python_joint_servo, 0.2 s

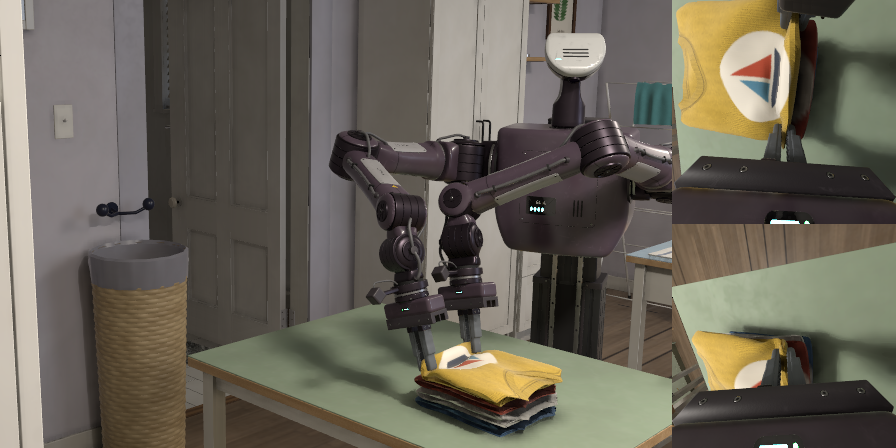R joints 100 39 -113 87 -56 15 -18, 573 -147 889, 12 30 -95, -34 -88 -32, 8. L joints 108 -19 -116 79 -75 11 165, 442 -97 889, 22 20 -95, -34 -90 -27, 7. Torso joints 699. Base. Camera 2127 333 1455, -90 -39 -19, -40 92 1
right.servo_j([1.742, 0.679, -1.965, 1.516, -0.974, 0.254, -0.311])
right.gripper.move(0.008)
left.servo_j([1.887, -0.340, -2.026, 1.385, -1.311, 0.194, 2.873])
left.gripper.move(0.007)
torso.move(0.699)
base.move(0.000, 0.000, 0.000)

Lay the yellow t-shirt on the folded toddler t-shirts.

right.servo_j([1.741, 0.689, -1.968, 1.522, -0.971, 0.252, -0.318])
right.gripper.move(0.005)
left.servo_j([1.863, -0.348, -2.009, 1.366, -1.339, 0.169, 2.865])
left.gripper.move(0.004)
